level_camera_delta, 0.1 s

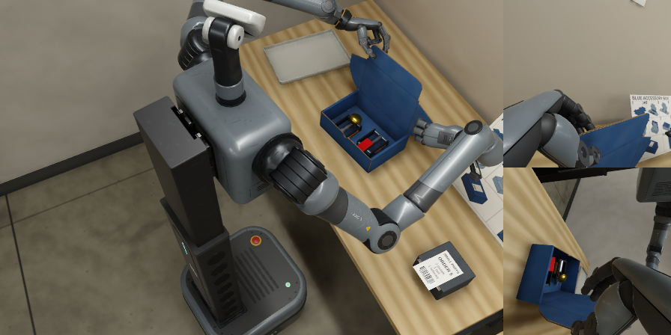R 473 1189 867, 14 64 75, -98 0 18, 40, tips 17 18 123, 26 75 125, 6 75 124, -15 76 121. L 347 1124 1141, 39 62 -68, -92 16 -37, 21, tips 17 -27 124, 25 -64 125, 6 -65 125, -13 -40 66. Base. Camera 2219, -4 84 54, 100 5 0

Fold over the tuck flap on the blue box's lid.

R500500500500500500501t500499500i500499500m500500500r500500500 L498499499501500497492t500496500i499506500m500505500r500500500 B500500500
